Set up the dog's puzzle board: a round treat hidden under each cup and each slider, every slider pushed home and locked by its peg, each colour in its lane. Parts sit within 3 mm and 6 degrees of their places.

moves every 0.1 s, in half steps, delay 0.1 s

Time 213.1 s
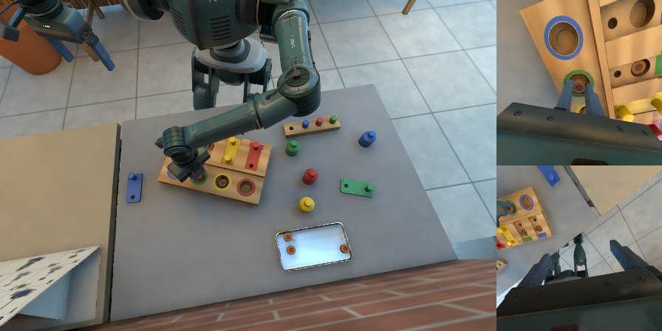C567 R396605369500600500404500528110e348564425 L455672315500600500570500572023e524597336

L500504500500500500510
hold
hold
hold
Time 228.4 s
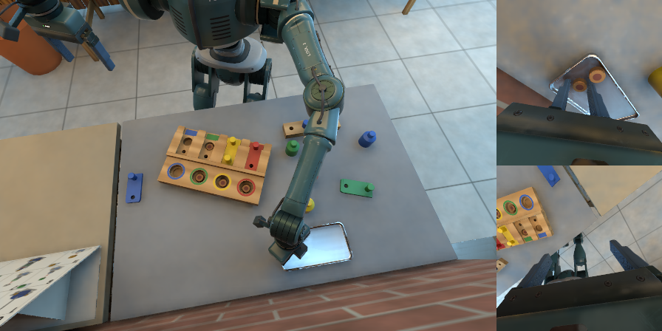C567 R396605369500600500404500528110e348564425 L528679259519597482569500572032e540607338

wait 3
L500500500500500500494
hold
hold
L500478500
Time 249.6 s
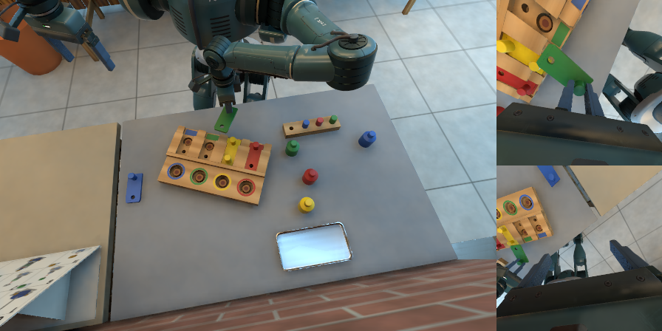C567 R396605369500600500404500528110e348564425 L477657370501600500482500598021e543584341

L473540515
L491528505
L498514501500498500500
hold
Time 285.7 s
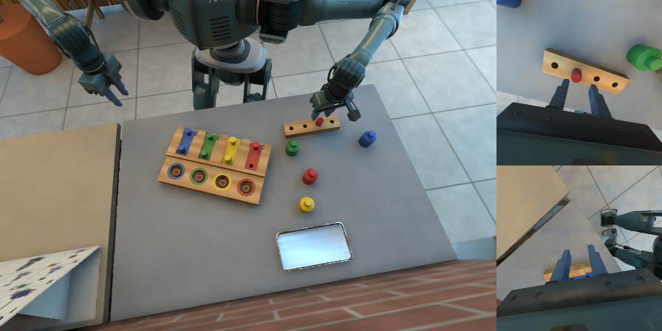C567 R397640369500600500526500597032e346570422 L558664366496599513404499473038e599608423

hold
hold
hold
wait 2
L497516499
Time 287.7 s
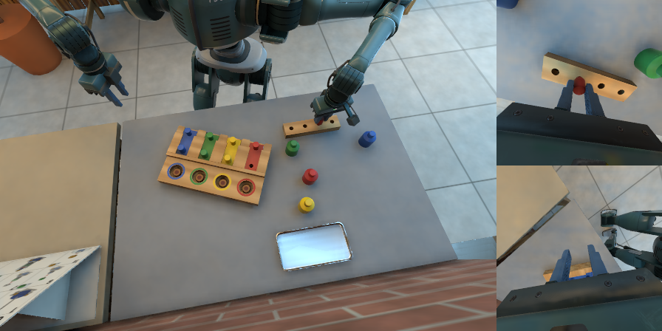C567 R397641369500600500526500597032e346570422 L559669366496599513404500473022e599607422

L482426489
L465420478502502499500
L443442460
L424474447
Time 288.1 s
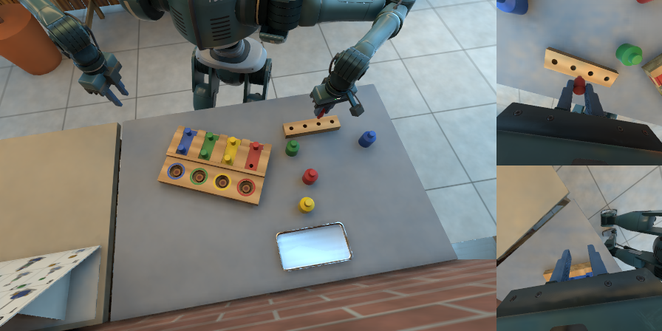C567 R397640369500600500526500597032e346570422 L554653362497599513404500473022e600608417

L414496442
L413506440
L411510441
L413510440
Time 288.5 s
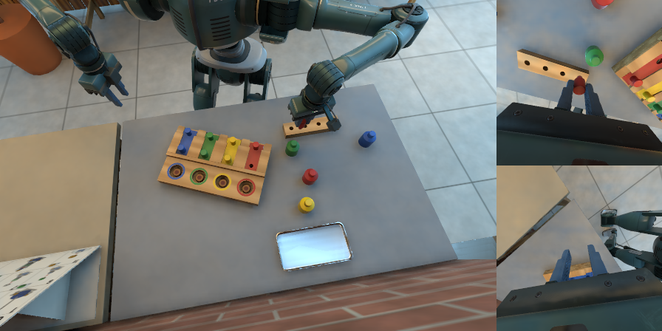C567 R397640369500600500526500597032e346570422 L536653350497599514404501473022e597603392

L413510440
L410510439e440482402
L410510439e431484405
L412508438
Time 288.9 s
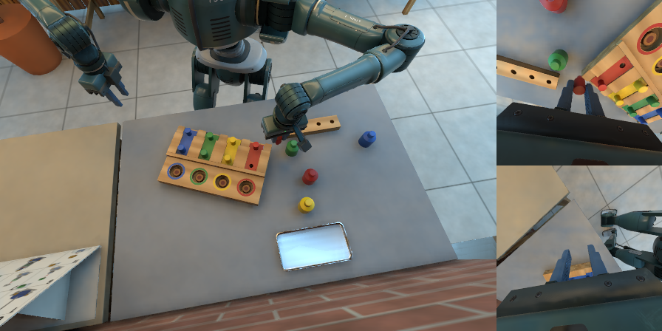C567 R397641369500600500526500597032e346570422 L517655337497599513404501473022e586600369

L415516442
L424522447
L448528463
L472532480
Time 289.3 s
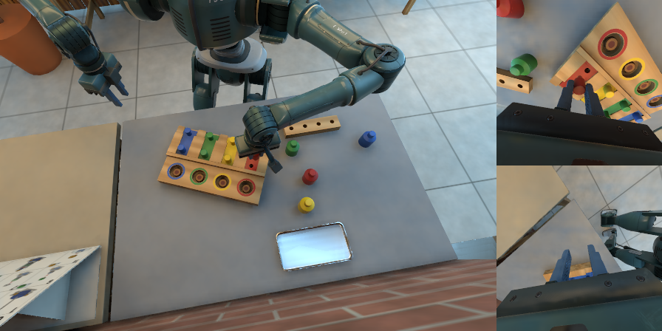C567 R397640369500600500526500597032e346570422 L500658325497599514404500473022e570599352

L491524490
L499512496501500502500
L500504500
hold
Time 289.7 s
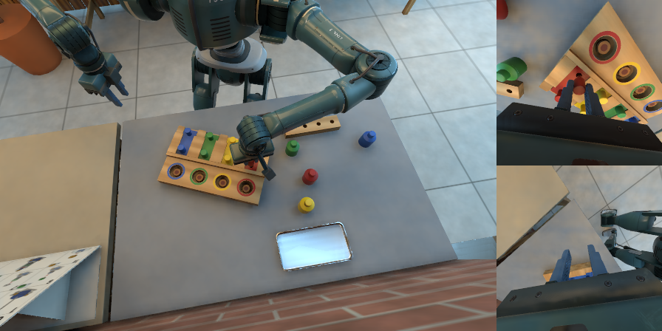C567 R397640369500600500526500597032e346570422 L498663323496599513404500473022e566601349

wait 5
L502502499
L503506503
L503510503
L503510501
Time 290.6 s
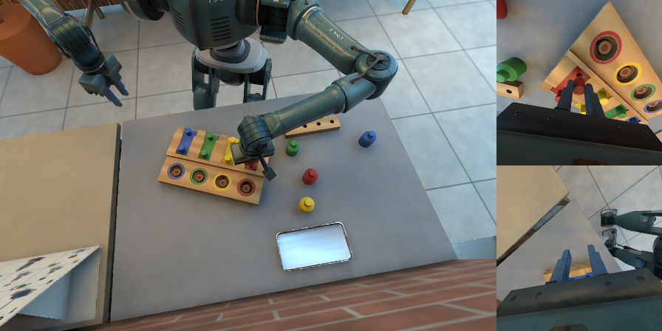C567 R397640369500600500526500597032e346570422 L498663324496599513404500473022e567602350

L502510499
L500510500
L501512502
L500512500
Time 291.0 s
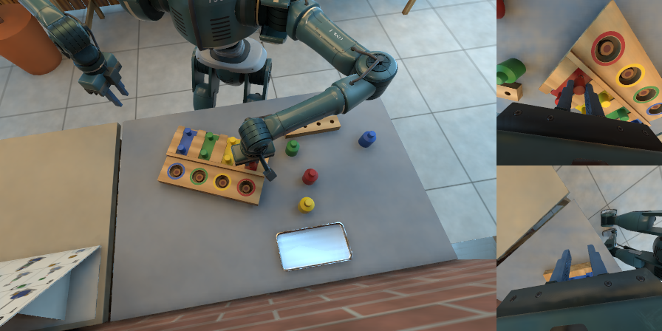C567 R397640369500600500526500597032e346570422 L498665324496599513404500473022e567602350

L500510500
L498510501
L498510501
L500512500
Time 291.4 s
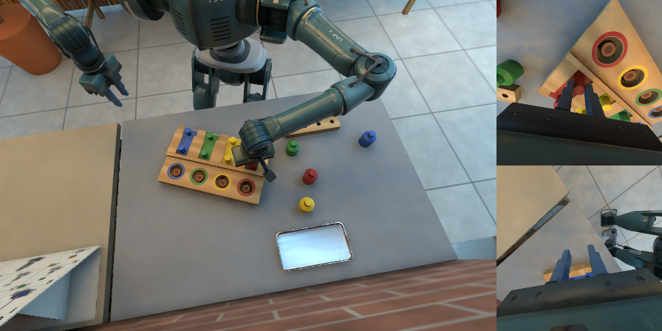C567 R397640369500600500526500597032e346570422 L498668324496599513404500473022e567603350

hold
L500504500
hold
hold
L500502500500500500510
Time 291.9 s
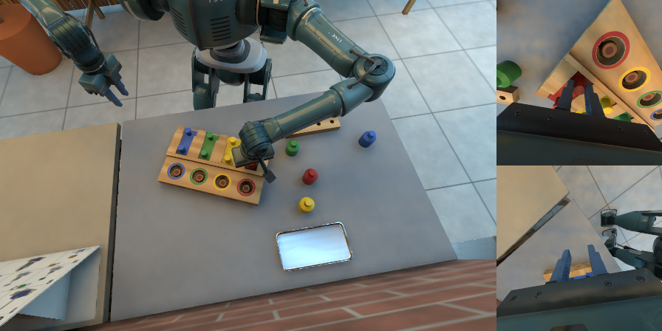C567 R397640369500600500526500597032e346570422 L498669324496599513404500473022e567604350

hold
hold
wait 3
L500500500
hold
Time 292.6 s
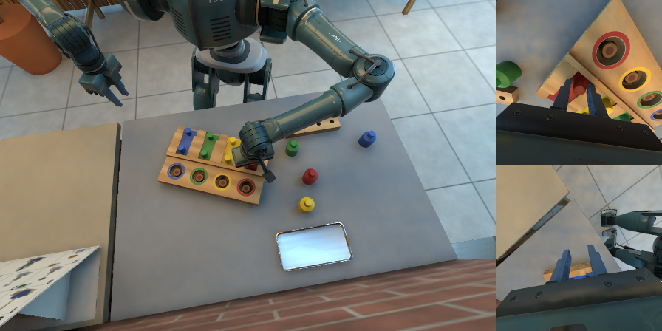C567 R397641369500600500526500597032e346570422 L498670324496599513404500473032e567604350

hold
hold
L500478500
L504456501
L520442508497500499500
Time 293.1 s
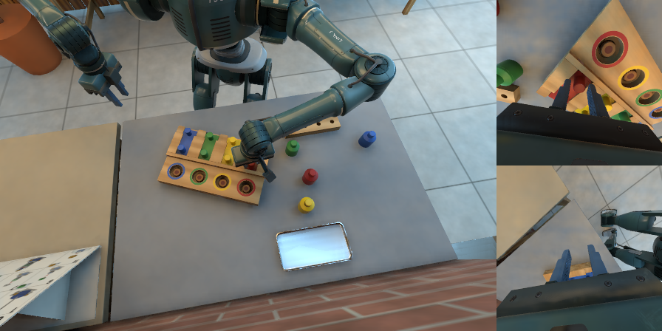C567 R397640369500600500526500597032e346570422 L498666324496599513404500473032e567603350

L538444519497500497506
L563462532493498498500
L583486540491498499500
L593504545491500497500
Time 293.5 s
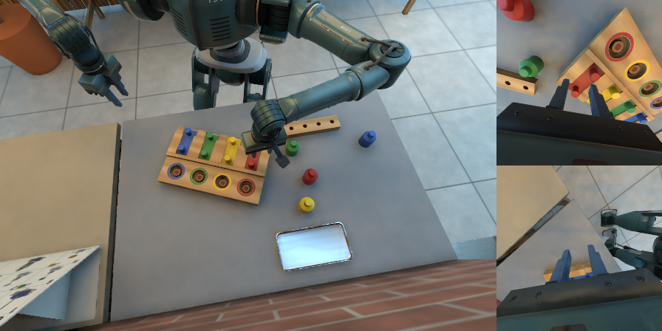C567 R397641369500600500526500597032e346570422 L508657329497600509404500472038e574600356

L591512546491500497500
L586518543492500496500
L580520539493500498500
L561520531495500497500
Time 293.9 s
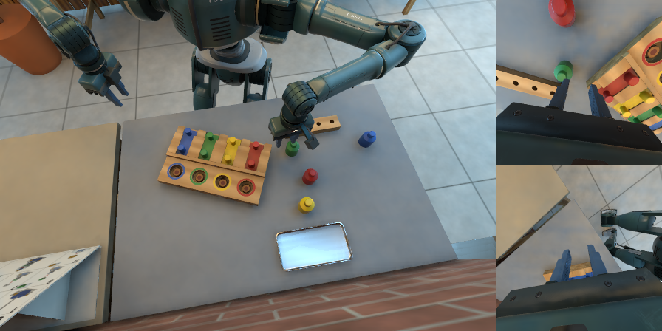C567 R397640369500600500526500597032e346570422 L527659338499600502404500472038e590602375

L540520520497500497500
L518514509497500499500
L507508502
hold
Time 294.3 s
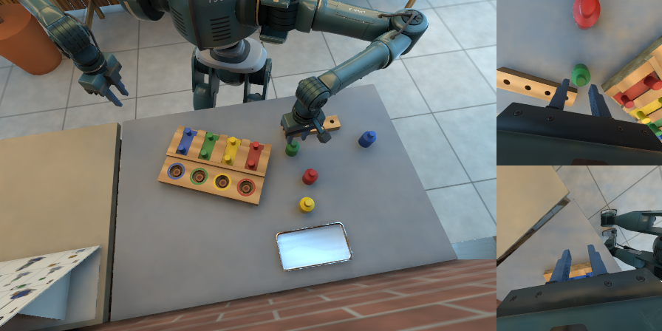C567 R397640369500600500526500597032e346570422 L534663342500600500404499472038e595603386

L500502500
hold
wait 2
L497516497
L496528493
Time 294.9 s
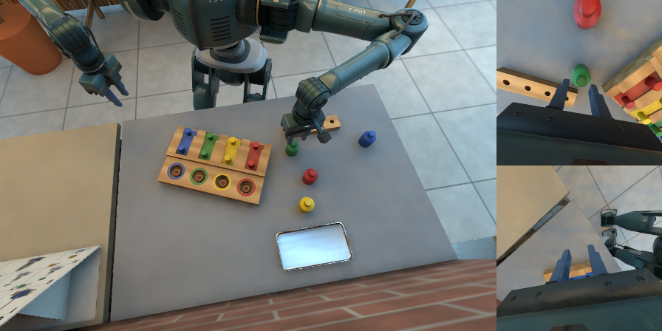C567 R397640369500600500526500597032e346570422 L535663342500600500404500472038e595604386

L496532493
L499526498500500500475
L498518501
hold
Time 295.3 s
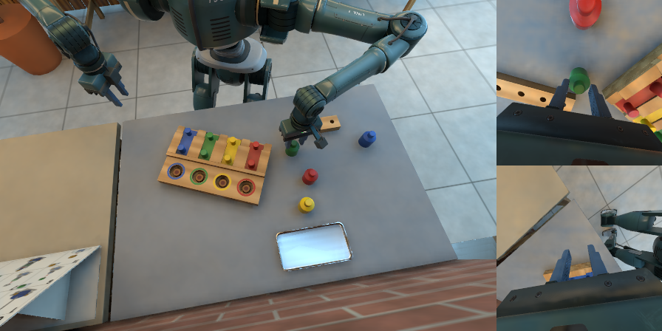C567 R397640369500600500526500597032e346570422 L534669341500600500404500473037e594604384

hold
hold
hold
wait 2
L500480500500500500490
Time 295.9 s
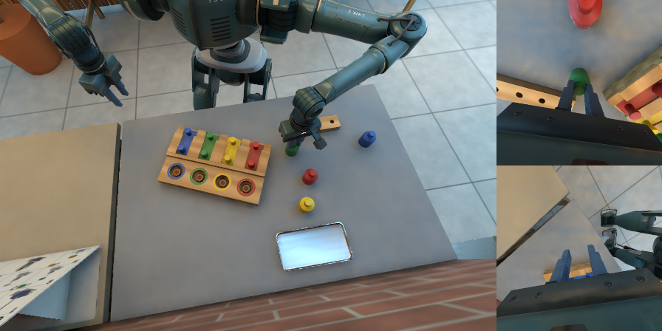C567 R397640369500600500526500597032e346570422 L534670341500600500404500473021e594604384

L497456499
L488432496
L472420490
Re500500500 L446426482e471480438
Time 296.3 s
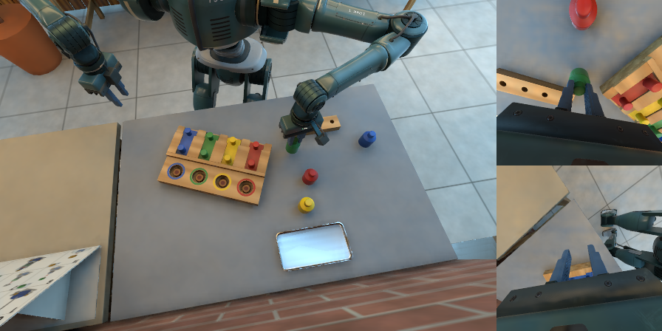C567 R397640369500600500526500597032e346570422 L533662341500600499404500473020e594603384

L420442474e452474413
L405462468e436468403
L399480468e427472406
L396490467500500500500e420482411
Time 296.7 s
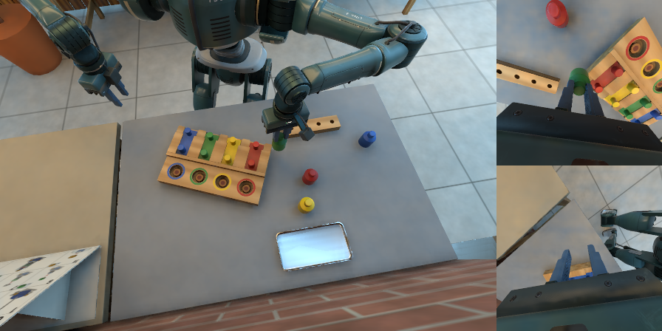C567 R397641369500600500526500597032e346570422 L518649336500600500404500473020e585598368

L394496467e414488417
L394500466e406488426
L394500466e405488436
L394502466
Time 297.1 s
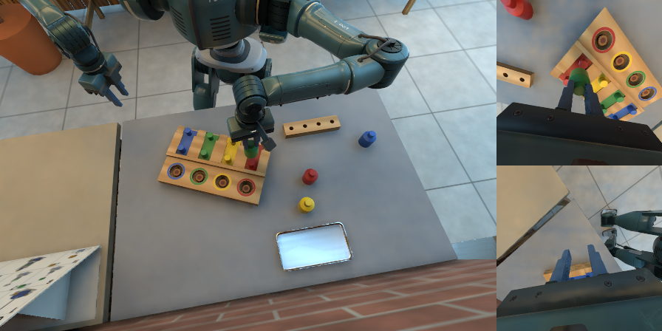C567 R397640369500600500526500597032e346570422 L495648328500600500404501473020e567595350

L396502465
L396510467
L398518466
L405532468
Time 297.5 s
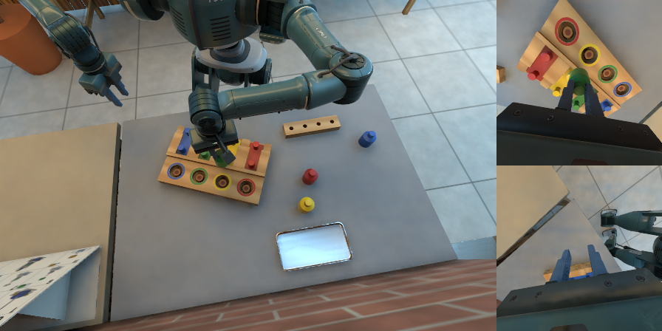C567 R397640369500600500526500597032e346570422 L473649321500600500404500472021e545594340

L419544472
L448548481
L475546489
L494530494
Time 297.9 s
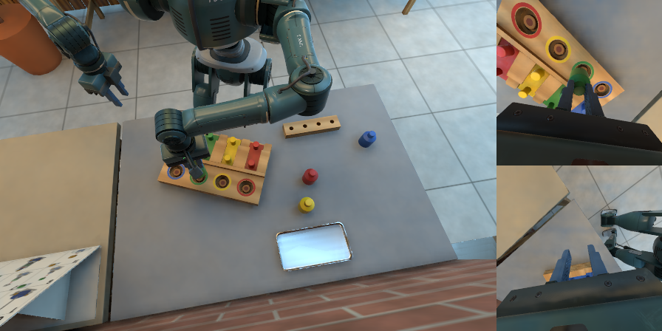C567 R397641369500600500526500597032e346570422 L456657316501600500404501473021e528598336

L499514498
L500504500
hold
hold
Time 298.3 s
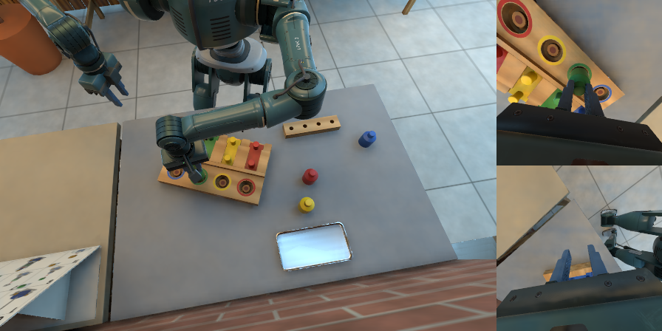C567 R397640369500600500526500597032e346570422 L455661315500600500404500473021e527600336

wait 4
L499502498
L499506498
L499510498
L500512500
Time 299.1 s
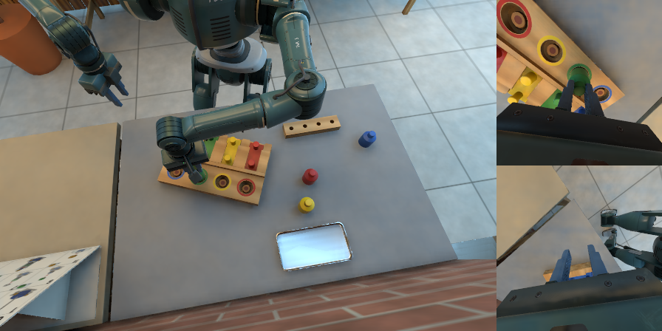C567 R397640369500600500526500597032e346570422 L455661315500600500404500473021e527600336

L500512500
L500512500
L500510500
L500510500
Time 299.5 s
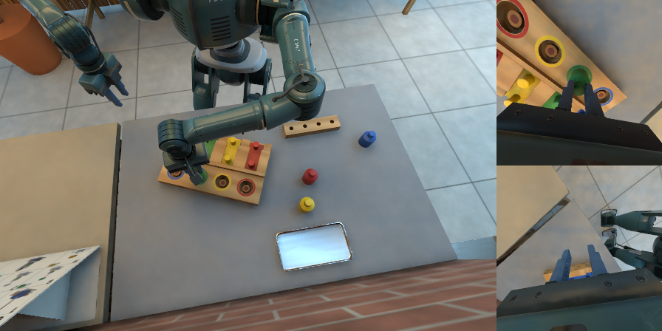C567 R397640369500600500526500597032e346570422 L455664315500600500404500473021e527602336

L498510501
L498510501
L500508500
hold
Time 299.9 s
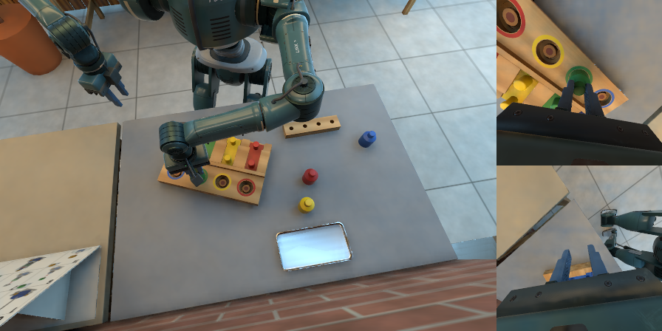C567 R397640369500600500526500597032e346570422 L455666315500600500404500473021e526603336

hold
L500500500500500500512
hold
hold
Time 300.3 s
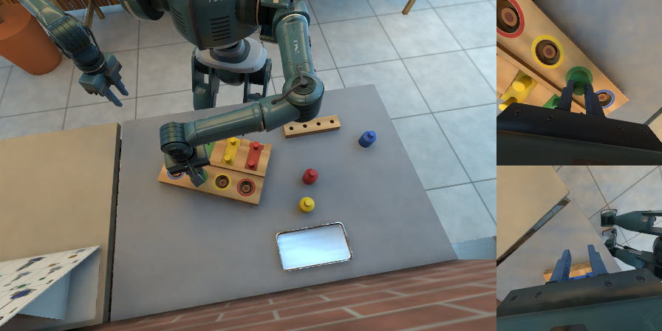C567 R397640369500600500526500597032e346570422 L455667315500600500404500473026e526603336

hold
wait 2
L500478500
L504456499
L523450494
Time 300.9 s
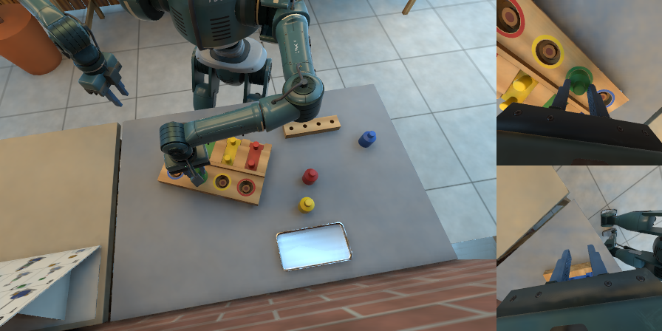C567 R397640369500600500526500597032e346570422 L455665315500600500404500473033e527602336

L550460486
L577476477e569482511
L594490473500500500506
L602500471
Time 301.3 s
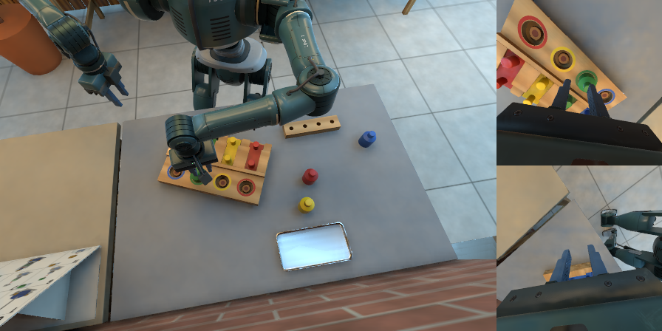C567 R397640369500600500526500597032e346570422 L464657312500600499404500473033e535598337

L604504470
L602506471
L602506471
L601506469
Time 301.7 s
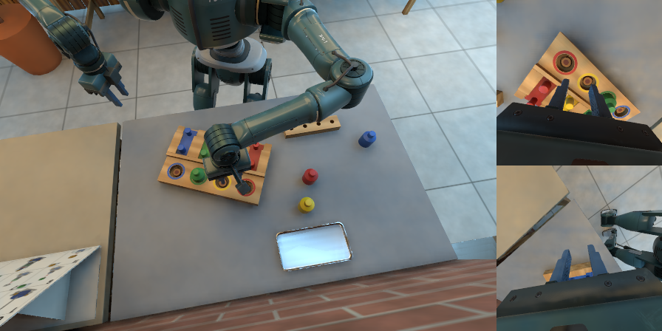C567 R397640369500600500526500597032e346570422 L484657307500600500404500473039e552598342

L603506468
L604506470
L602506471
L602506471
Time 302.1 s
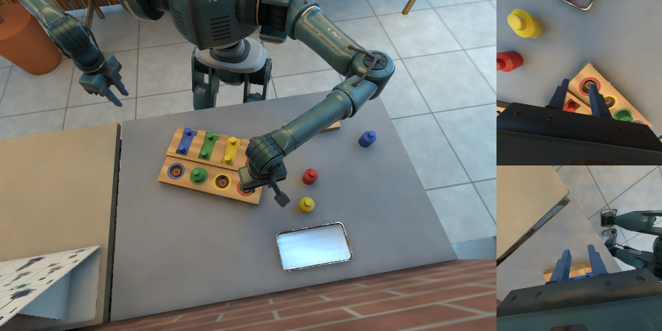C567 R397640369500600500526500597032e346570422 L508658300500600500404500473039e565600348

L601508469e537500530
L599510469e529498524
L590510472
L571512479
